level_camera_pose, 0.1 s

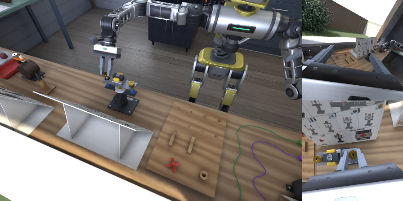R -209 512 588, -16 83 -53, -96 0 29, 25. L 499 352 418, -91 7 -41, -41 -10 91, 110. Base. Camera 716, 0 77 64, 100 0 0
R448628397484583447404500529025 L625588355409507459459490591110 B500500500

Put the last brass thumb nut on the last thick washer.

R448629397484583447404500529000
